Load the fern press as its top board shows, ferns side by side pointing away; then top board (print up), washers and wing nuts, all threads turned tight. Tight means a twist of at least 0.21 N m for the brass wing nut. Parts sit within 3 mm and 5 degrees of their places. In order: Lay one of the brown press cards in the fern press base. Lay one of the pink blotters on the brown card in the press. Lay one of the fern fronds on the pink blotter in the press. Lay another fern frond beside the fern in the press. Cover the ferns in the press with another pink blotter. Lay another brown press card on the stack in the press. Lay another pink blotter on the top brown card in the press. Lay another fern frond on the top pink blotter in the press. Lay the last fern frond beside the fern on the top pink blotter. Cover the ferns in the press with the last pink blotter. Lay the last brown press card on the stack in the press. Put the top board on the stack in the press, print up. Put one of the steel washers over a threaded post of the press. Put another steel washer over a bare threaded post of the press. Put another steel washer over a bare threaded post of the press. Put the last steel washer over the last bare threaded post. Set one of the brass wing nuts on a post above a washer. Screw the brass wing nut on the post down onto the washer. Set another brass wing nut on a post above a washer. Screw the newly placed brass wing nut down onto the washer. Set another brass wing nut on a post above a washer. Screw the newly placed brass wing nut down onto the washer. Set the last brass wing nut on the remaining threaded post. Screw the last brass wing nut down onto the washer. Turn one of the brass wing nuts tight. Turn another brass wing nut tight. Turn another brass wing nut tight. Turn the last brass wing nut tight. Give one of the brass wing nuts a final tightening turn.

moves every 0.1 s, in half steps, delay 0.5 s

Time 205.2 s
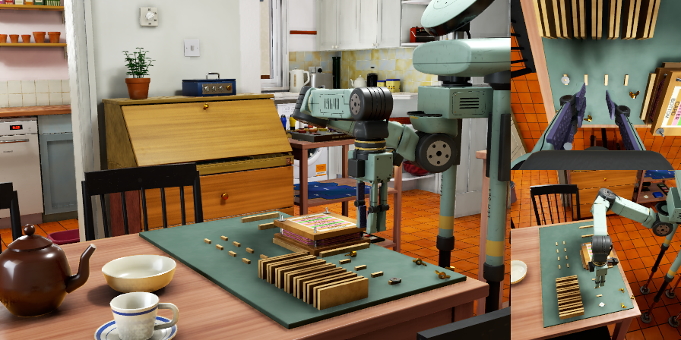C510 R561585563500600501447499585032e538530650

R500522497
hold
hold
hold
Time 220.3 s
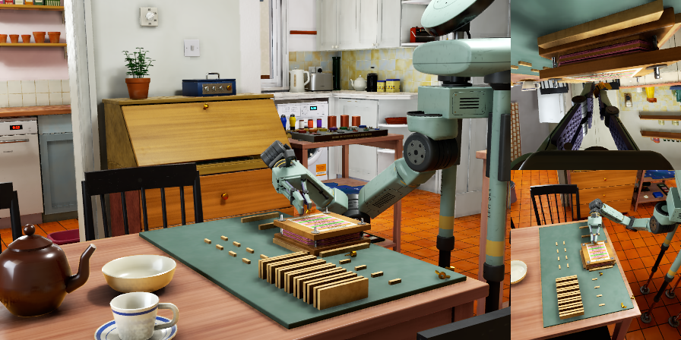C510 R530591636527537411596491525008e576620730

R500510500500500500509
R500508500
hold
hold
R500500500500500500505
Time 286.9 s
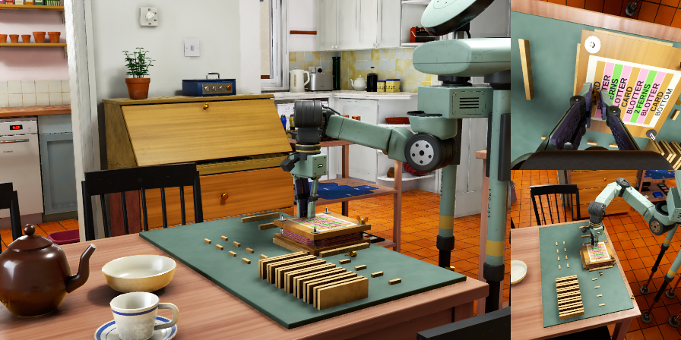C510 R532595634500600500565500424012e545546723

R484482494500426500500
R487492495500414500500e496496491
R485496493500404500500e496494491
R487496495501400502500e493504490
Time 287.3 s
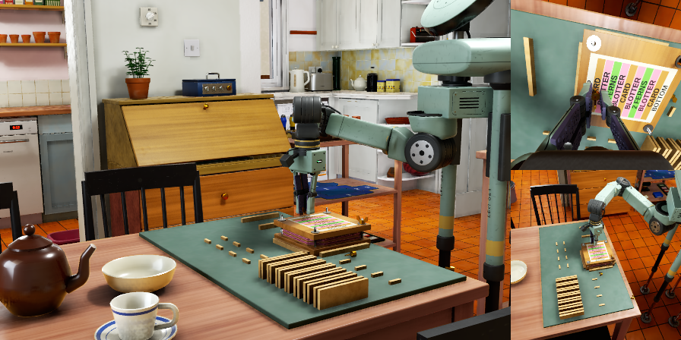C510 R531591634500600500567500425011e545544722

R487498495501396502500e496496491
R485500496501396502500e497500495
R485498496500398500500e495502493
R485498493500396500500e497496492
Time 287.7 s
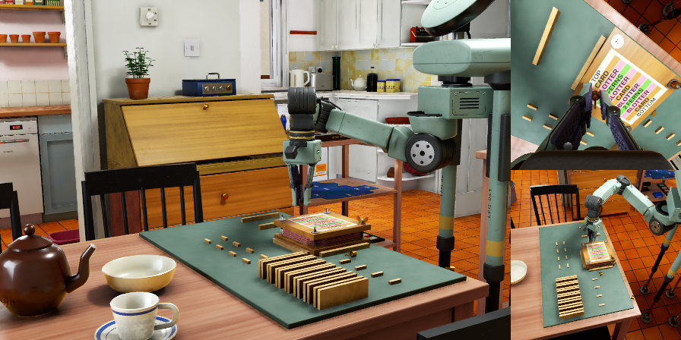C510 R528586633500600500593500463011e545541720

R485498493500396500500e494502492
R487498495501396502500e493508493
R485498496500396500500e497496492
R485498496500394500500e496498491
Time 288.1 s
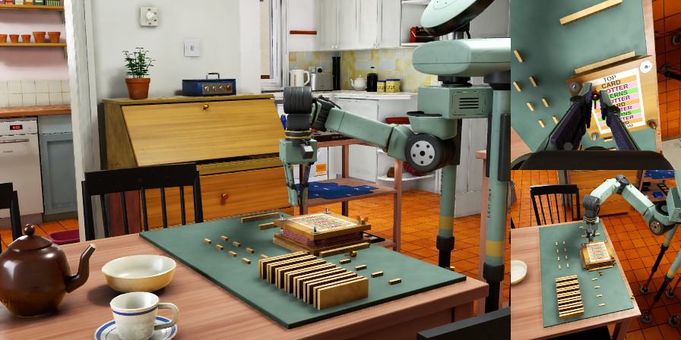C510 R526586632500600500597500525011e544540719

R487498495500396500500e497496492
R485498493501398502500e497494492
R485498493501398502500e493504490
R487496495500396500500e488518486
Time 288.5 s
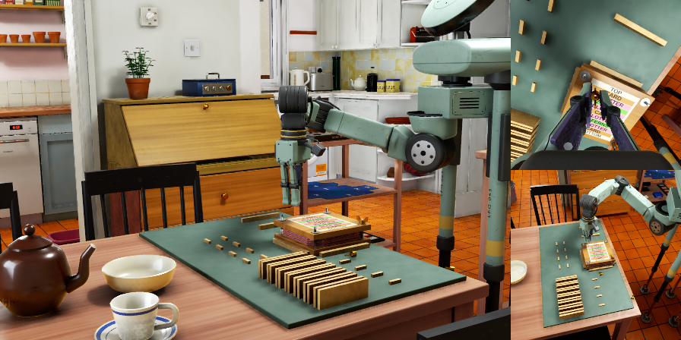C510 R523586630500600500549500587011e543541717

R487498495500394500500
R487500495500404500500
R492500496501436502500
hold
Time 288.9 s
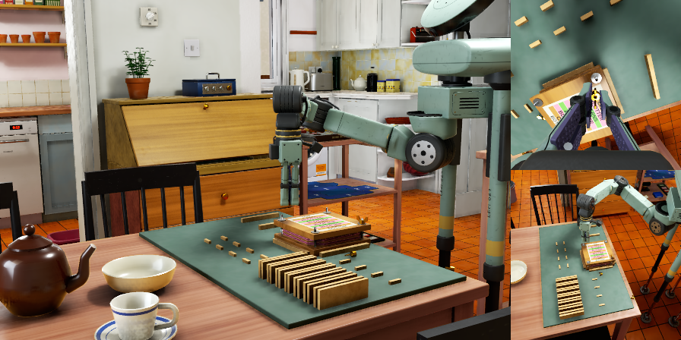C510 R519585629500600500478500598011e543540716

hold
R500498500500500500500
R498500501
hold
